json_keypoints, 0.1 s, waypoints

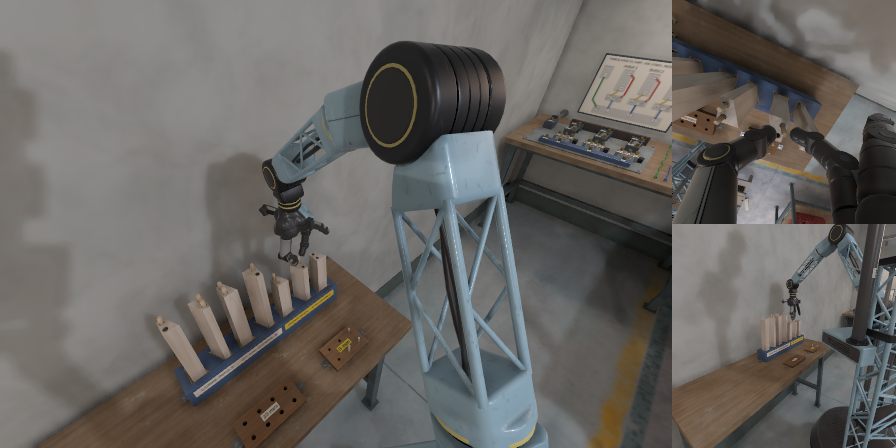R 679 222 258, -1 -4 -100, 83 -56 1, 17, tips 0 -22 176, 30 113 167, 0 18 178, -30 119 162. Base. Camera 25 192 908, 76 -10 -64, -13 -99 0
{"arm": {"points": [680.4, 226.5, 378.4, 663.9, 232.2, 258.2, 694.3, 211.4, 258.7], "thumb": [0.0, -22.1, 176.0], "index": [30.3, 112.5, 167.0], "middle": [0.0, 18.0, 178.3], "ring": [-30.3, 119.2, 161.6]}, "base": [0.0, 0.0, 0.000]}

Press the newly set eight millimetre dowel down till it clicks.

{"arm": {"points": [674.1, 227.5, 389.9, 667.9, 229.4, 269.4, 689.8, 214.7, 270.9], "thumb": [0.0, -17.4, 175.9], "index": [30.3, 124.7, 156.5], "middle": [0.0, 12.2, 178.1], "ring": [-30.3, 124.3, 156.7]}, "base": [0.1, 0.0, 0.000]}
